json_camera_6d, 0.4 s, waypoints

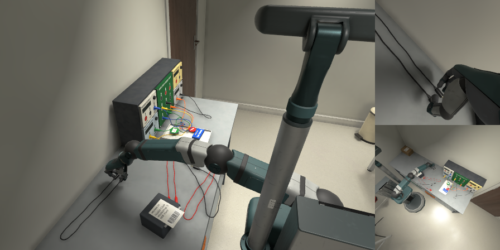R -323 248 1073, 2 77 63, -95 -18 25, 12, tips 18 28 106, 17 66 108, 6 44 75. Base. Camera 857, 0 -81 -58
{"arm": {"position": [-0.323, 0.248, 1.073], "rotation": [-0.308, 0.608, -0.732, -0.951, -0.180, 0.251], "gripper": 0.012, "thumb": [0.018, 0.028, 0.106], "index": [0.017, 0.066, 0.108], "middle": [0.006, 0.044, 0.075]}, "base": [0.000, 0.000, 0.000]}

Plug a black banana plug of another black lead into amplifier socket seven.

{"arm": {"position": [-0.322, 0.272, 1.092], "rotation": [-0.311, 0.607, -0.731, -0.950, -0.181, 0.254], "gripper": 0.012, "thumb": [0.018, 0.028, 0.106], "index": [0.017, 0.066, 0.107], "middle": [0.006, 0.044, 0.075]}, "base": [0.000, 0.000, 0.000]}
